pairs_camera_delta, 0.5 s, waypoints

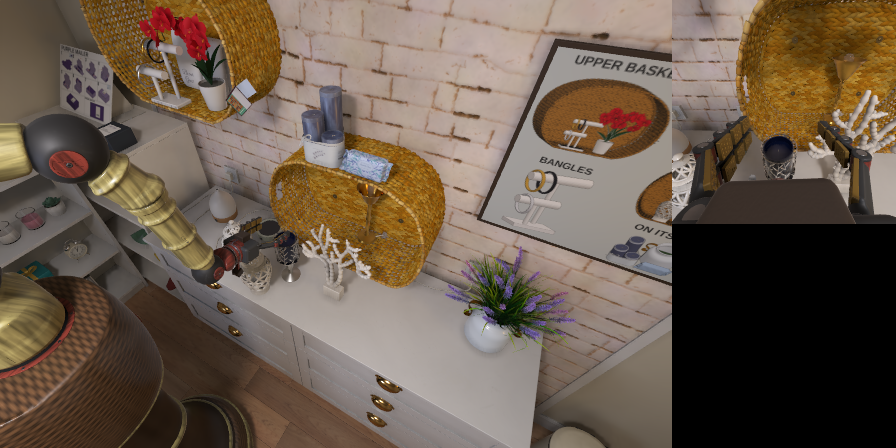R -213 17 1066, 45 -37 81, 89 30 -35, 104. Base. Camera 1113, 0 -71 -70

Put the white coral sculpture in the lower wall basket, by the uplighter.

position x=+111 y=+165 z=+44 rotation rx=+2.6 ry=+1.4 rz=+1.9
